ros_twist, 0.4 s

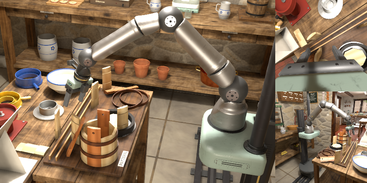R 699 68 186, 31 2 -95, -45 -88 -17, 76. Base. Camera 187 1356 1042, 15 -85 -50, -98 -20 4

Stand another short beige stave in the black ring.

twist: {linear: {x: 0.081, y: 0.029, z: -0.014}, angular: {x: -0.24, y: 0.04, z: 0.67}}
gripper: {position: 0.076}
cmd_vel: {linear: {x: 0.000, y: 0.000}, angular: {z: 0.000}}
